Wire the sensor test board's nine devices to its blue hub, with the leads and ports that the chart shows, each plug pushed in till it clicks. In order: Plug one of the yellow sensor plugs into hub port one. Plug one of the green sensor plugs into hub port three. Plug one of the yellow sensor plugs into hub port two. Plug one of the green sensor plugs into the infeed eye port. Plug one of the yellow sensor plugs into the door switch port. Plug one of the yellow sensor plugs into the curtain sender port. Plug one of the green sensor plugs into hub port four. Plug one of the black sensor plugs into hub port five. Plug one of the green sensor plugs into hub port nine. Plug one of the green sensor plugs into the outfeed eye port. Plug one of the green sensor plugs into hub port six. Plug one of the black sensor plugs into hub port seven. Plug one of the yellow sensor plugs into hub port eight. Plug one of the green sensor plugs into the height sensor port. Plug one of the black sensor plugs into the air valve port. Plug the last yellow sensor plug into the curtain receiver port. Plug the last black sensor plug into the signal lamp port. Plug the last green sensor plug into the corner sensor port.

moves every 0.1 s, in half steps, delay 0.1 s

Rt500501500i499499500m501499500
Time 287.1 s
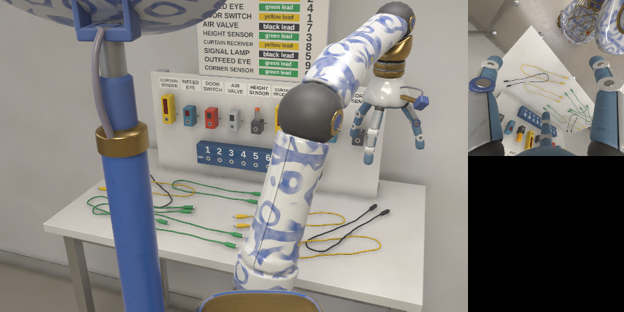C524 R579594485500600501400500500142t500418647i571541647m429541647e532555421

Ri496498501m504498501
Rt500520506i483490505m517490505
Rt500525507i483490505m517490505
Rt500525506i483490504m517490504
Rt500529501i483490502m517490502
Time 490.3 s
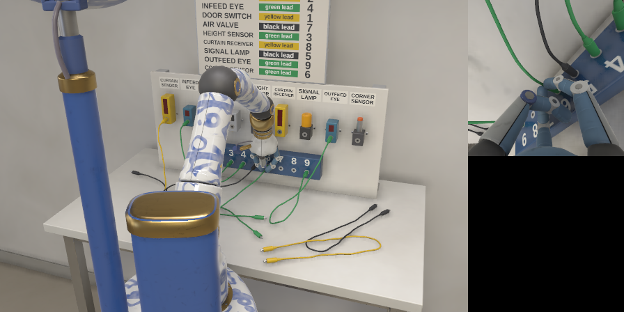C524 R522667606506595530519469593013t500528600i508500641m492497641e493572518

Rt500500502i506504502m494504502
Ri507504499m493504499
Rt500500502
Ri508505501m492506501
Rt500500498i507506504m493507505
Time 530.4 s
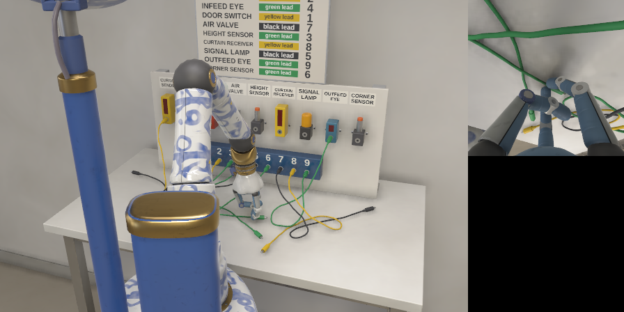C524 R511686566510599500599490499014t500528603i508503643m492503643e479566513

Ri485496490
Rt500500498m514498491
Rt500500497i486499491
Ri486499492
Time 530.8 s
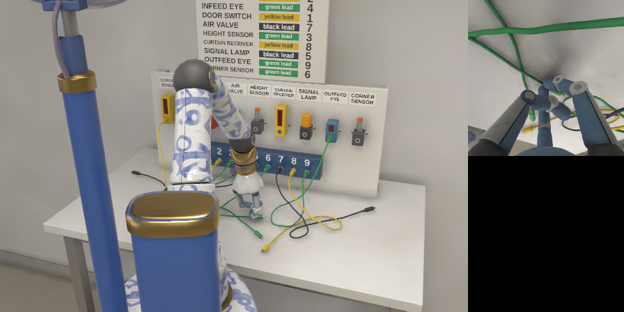C524 R511686566510599500599490499013t500528602i508500642m492499642e479566513

hold
hold
R500492500
R500480500498498500500
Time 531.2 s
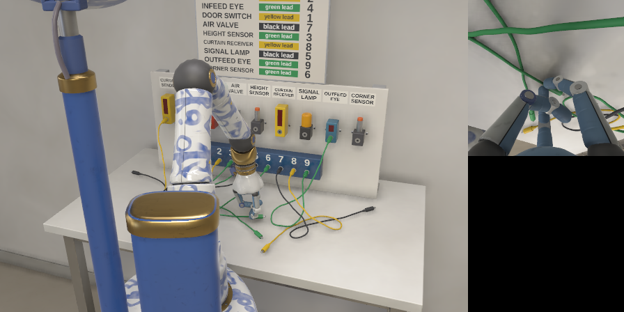C524 R511686565510599500599490499013t500528600i508500642m492499642e479566513

R498460502498492500500
R495440503500484500500
R490418510500470502500
R488406518500456502500
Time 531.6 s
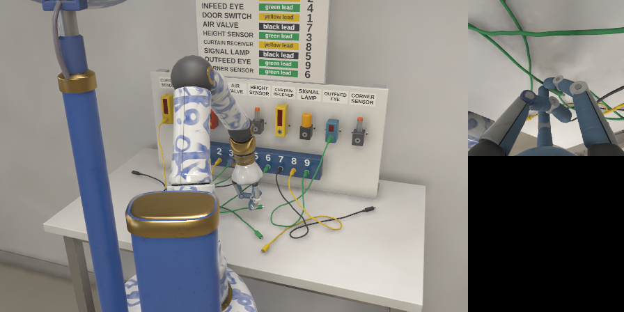C524 R510676566510599501599490507013t500528600i508500642m492499642e479563509

R485400534500442502500
R485400548500434502500
R486404563498430502500
R488410573497428504500
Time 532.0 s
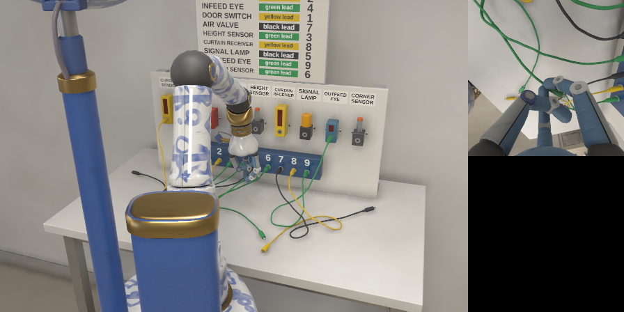C524 R507655574508600505587490548012t500528600i507500642m493500642e480559500

R489414581497428504500
R488420583498430502500
R491432582500436502500
R496450577500444502500
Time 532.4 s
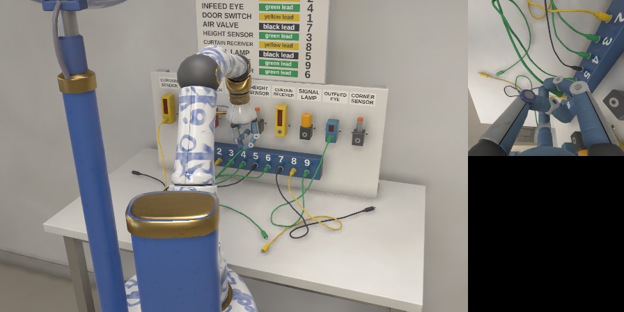C524 R505638590504600506553493585012t500528600i507500642m493500642e482562507

R500472565500458502500
R503490551500474502500
R504504535500486500500
R504510521
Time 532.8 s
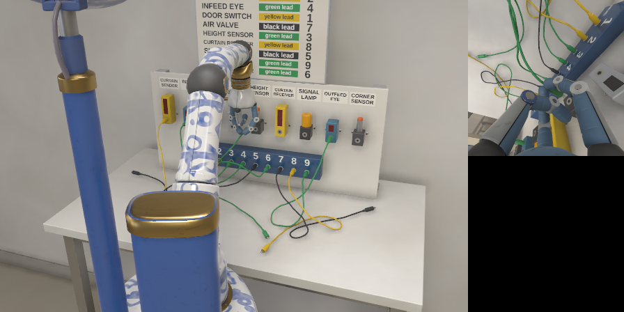C524 R505632603502600506529494596012t500528600i507500642m493500642e486571518

R502508509
hold
hold
hold
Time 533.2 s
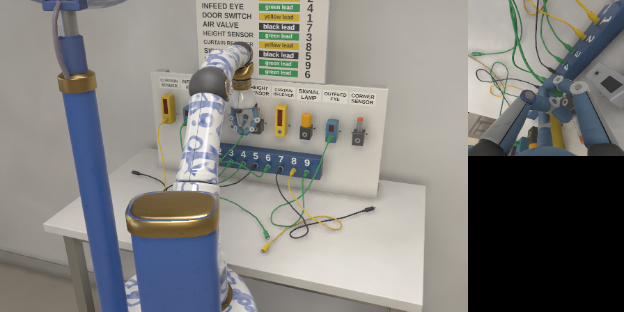C524 R505634604502600506528493596012t500528600i507500642m493500642e487573521

hold
hold
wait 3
R511504506500504500500
R522510510502506500500
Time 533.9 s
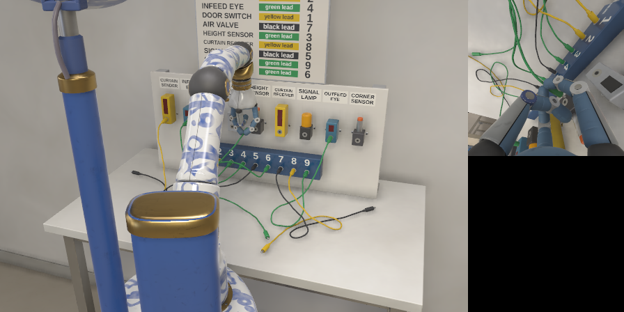C524 R505634604502600506528493596012t500528600i507500642m493500642e487573521

R526512511502506500500
R521508508500504500500
R515506507500502500500
R511508508
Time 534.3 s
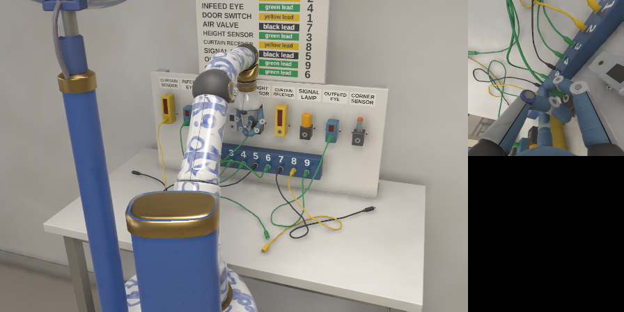C524 R510636606502600507532493595012t500528600i507500642m493500642e489575523

R507506507
R505504505
R505500507504500499500
R505496507509502498500
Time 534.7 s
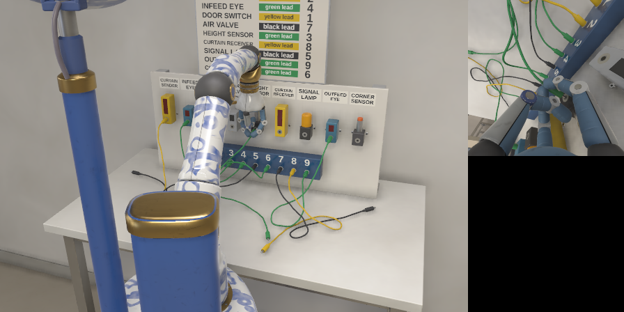C524 R511637608502600507532493595012t500528600i507500642m493499642e490577524

R503492507515502495500
R501492506520500494500
R501494504
R501496504507500497500
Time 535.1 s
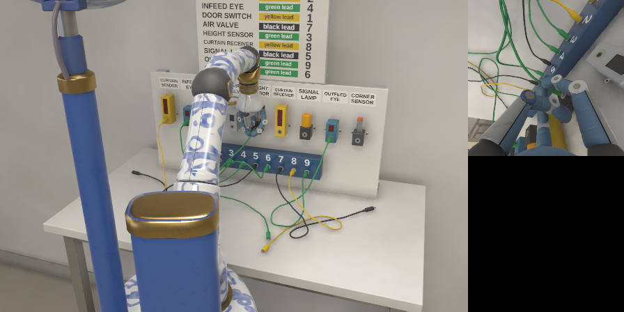C524 R512636609504599514532485594013t500528600i507497641m493496641e488573520

R503498505
hold
R503498505502500500500
R503494507513500496500
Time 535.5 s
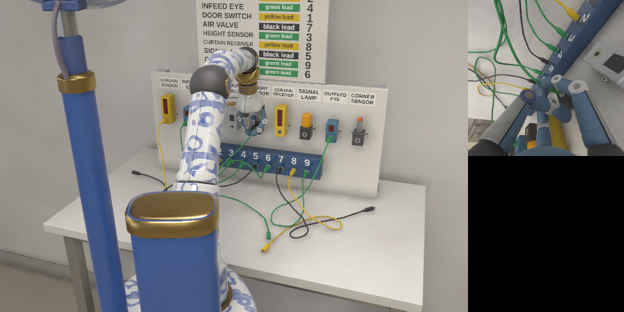C524 R512636609506598518532481593014t500528600i507496641m493496640e488571519

R504492509524500492500
R504490511520500494500t500500499
R505494515
R505498519504500499500i486505494
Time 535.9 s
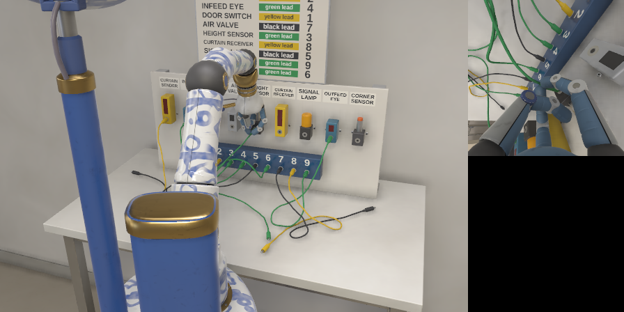C524 R512635609509596528531471590015t500528600i508494640m492494640e486567514

R505498517t500500501i486507495m513507495
hold
Rt500500502m513508496
hold
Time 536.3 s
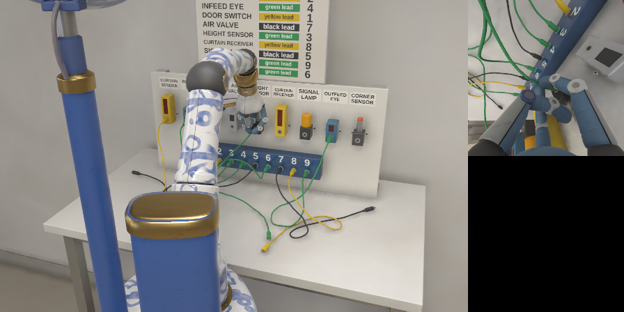C524 R513635611510595529531470590017t500528600i508493639m492492639e486568515

hold
R499500496
R495500485
R494498487
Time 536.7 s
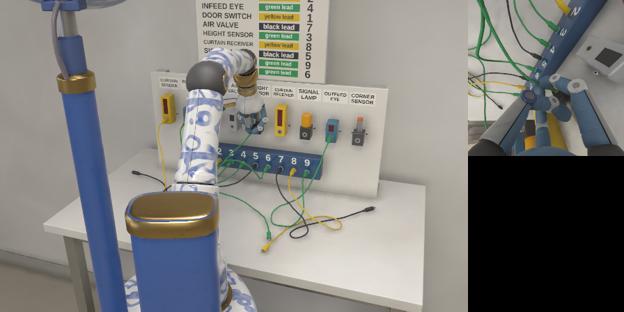C524 R512635611510595529531469590016t500528601i508494640m492494640e486567514

R497498493
hold
hold
hold
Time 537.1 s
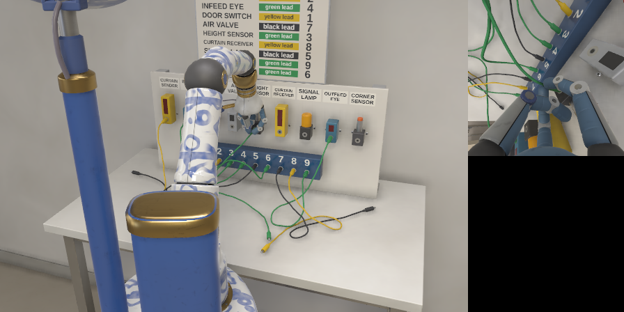C524 R512635609510595530531469590013t500528601i508500642m492500642e486566512

hold
Rt500500501i507504499m493504499
hold
Ri507504499m493504499
Rt500500498i510506502m490506502
Ri506505504m495506504
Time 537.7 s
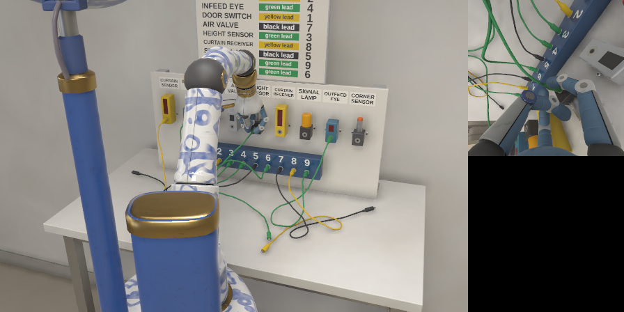C524 R512635609510595530531469590021t500528602i513503641m487503641e486566512

Ri501504504m499504504
Rm502502503
Ri498501502m502501502
Rt500500501
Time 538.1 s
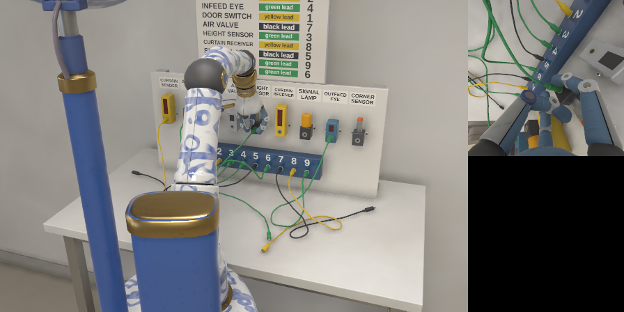C524 R512635609510595530531469590029t500528600i517509645m482509645e486566512

hold
Rt500500502m500500501
Rt500500502i500500501
hold
R499494496
R498486487
R503478474
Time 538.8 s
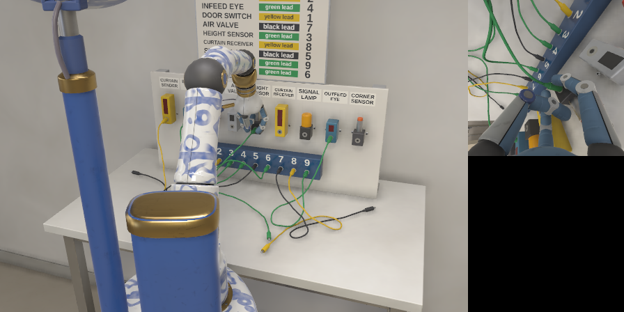C524 R512634608510595530531469590029t500528602i517509647m483509647e485565511

R510472459498504500500
R530466440498508502500
R547466425498510502500
R569474413496510501500
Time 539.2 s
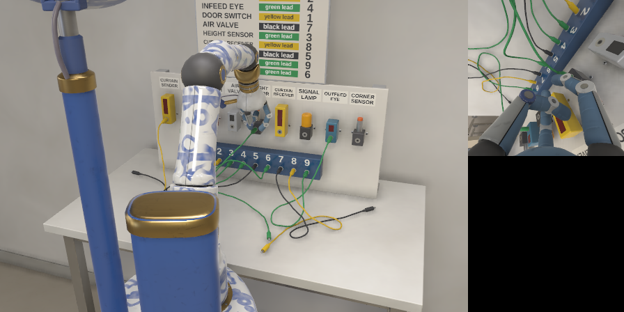C524 R515628598510595529534469589028t500528603i517509647m483509647e485561504

R583482408496510501500
R592490410496510501500
R598496413496510501500
R603506420
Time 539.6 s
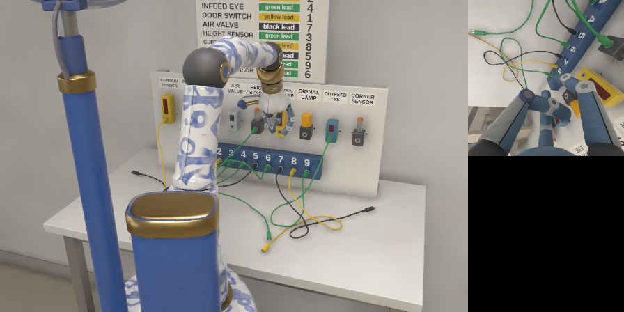C524 R533624579512596526541471587028t500528602i517509647m483509647e488556492

R606516426498504502500
R608528437
R610540447500504500500
R611552464
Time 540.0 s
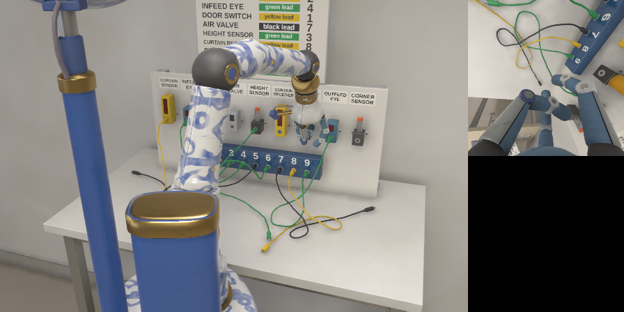C524 R555629564511596525543472586028t500528602i517509647m483509647e493555488

R610562478
R607572496498502500500
R600580511498504498500
R593586526498506498500
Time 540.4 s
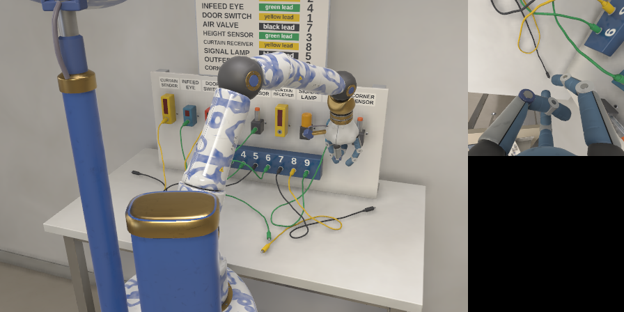C524 R578643560511596524545474585028t500528603i517509647m483509647e505562496

R584590538500508498500
R578594551500510500500
R570594560498510500500
R560586560498512500500
